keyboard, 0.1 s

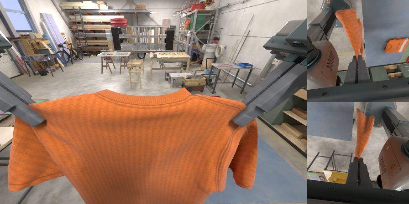R 162 139 171, -50 87 0, 1 0 -100, 3. L -216 137 170, 50 87 0, -1 1 100, 3. Base. Head 0 31. Camera 1679, 0 53 85, 100 0 0

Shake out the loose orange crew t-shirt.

L> x3
